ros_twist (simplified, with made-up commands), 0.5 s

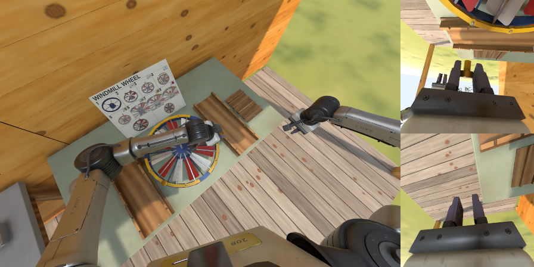R 356 -508 193, 0 1 -100, 95 32 1, 22. L 413 -154 203, 9 -60 -80, 99 16 0, 27. Base. Head -15 69. Camera 214 -14 800, 35 -9 -93, -26 -97 0

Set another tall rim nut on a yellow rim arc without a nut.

right_twist: {linear: {x: 0.000, y: 0.000, z: 0.000}, angular: {x: 0.00, y: 0.00, z: 0.00}}
right_gripper: {position: 0.022}
left_twist: {linear: {x: -0.008, y: 0.002, z: -0.142}, angular: {x: 0.00, y: 0.01, z: 0.70}}
left_gripper: {position: 0.000}
cmd_vel: {linear: {x: 0.000, y: 0.000}, angular: {z: 0.000}}
head: {pan: 0.00, tilt: 0.00}
